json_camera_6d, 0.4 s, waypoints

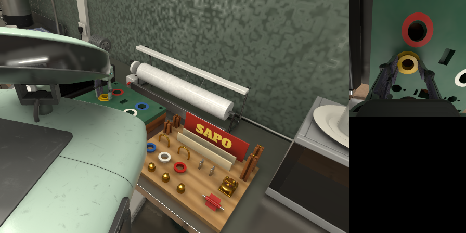R -339 -108 1099, -10 80 59, 92 30 -25, 47. Base. Camera 704, 11 -80 -59
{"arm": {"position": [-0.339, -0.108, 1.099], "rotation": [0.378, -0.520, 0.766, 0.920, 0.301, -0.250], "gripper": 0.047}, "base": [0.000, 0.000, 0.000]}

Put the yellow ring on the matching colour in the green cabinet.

{"arm": {"position": [-0.339, -0.108, 1.099], "rotation": [0.378, -0.520, 0.766, 0.920, 0.303, -0.249], "gripper": 0.063}, "base": [0.000, 0.000, 0.000]}
